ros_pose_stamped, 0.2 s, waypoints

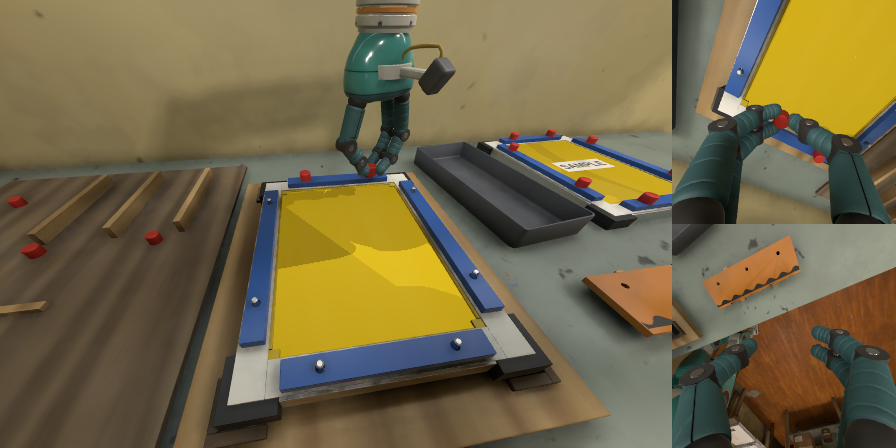R 334 -428 203, 0 0 -100, 1 -100 0, 60, tips 0 -39 145, 12 38 146, -12 38 146. L 495 29 96, 1 0 -100, -73 68 -1, 6, tips 0 12 144, 12 -11 145, -12 -12 146. Base. Head 12 41. Camera 191 17 246, 74 15 -66, 20 -98 0
right_pose: {position: {x: 0.3345, y: -0.4281, z: 0.2028}, orientation: {x: 1.000, y: 0.003, z: -0.002, w: 0.002}}
right_gripper: {position: 0.0596}
right_thumb: {thumb_x: 0.0000, thumb_y: -0.0386, thumb_z: 0.1452}
right_index: {index_x: 0.0115, index_y: 0.0380, index_z: 0.1465}
right_middle: {middle_x: -0.0115, middle_y: 0.0381, middle_z: 0.1464}
left_pose: {position: {x: 0.4953, y: 0.0285, z: 0.0958}, orientation: {x: -0.399, y: 0.917, z: -0.002, w: 0.003}}
left_gripper: {position: 0.0062}
left_thumb: {thumb_x: 0.0000, thumb_y: 0.0121, thumb_z: 0.1441}
left_index: {index_x: 0.0115, index_y: -0.0106, index_z: 0.1450}
left_middle: {middle_x: -0.0115, middle_y: -0.0118, middle_z: 0.1458}
base: {forward: 0.0000, left: 0.0000, turn_left: 0.000}
head: {pan: 0.201, tilt: 0.722}

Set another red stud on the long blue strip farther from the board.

right_pose: {position: {x: 0.3344, y: -0.4279, z: 0.2032}, orientation: {x: 1.000, y: 0.003, z: -0.001, w: 0.001}}
right_gripper: {position: 0.0599}
right_thumb: {thumb_x: 0.0000, thumb_y: -0.0389, thumb_z: 0.1452}
right_index: {index_x: 0.0115, index_y: 0.0379, index_z: 0.1468}
right_middle: {middle_x: -0.0115, middle_y: 0.0380, middle_z: 0.1467}
left_pose: {position: {x: 0.5030, y: -0.0205, z: 0.0965}, orientation: {x: -0.360, y: 0.933, z: -0.007, w: 0.004}}
left_gripper: {position: 0.0000}
left_thumb: {thumb_x: 0.0000, thumb_y: -0.0040, thumb_z: 0.1360}
left_index: {index_x: 0.0115, index_y: 0.0014, index_z: 0.1400}
left_middle: {middle_x: -0.0115, middle_y: 0.0045, middle_z: 0.1388}
head: {pan: 0.201, tilt: 0.721}
